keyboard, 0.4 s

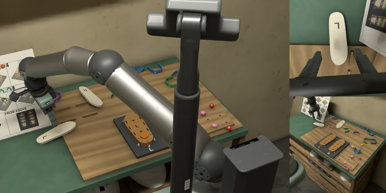R -349 1041 1253, 14 99 8, -52 1 85, 65. Base. Camera 1141, 0 61 80, 100 1 0

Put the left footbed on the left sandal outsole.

> a2 e1
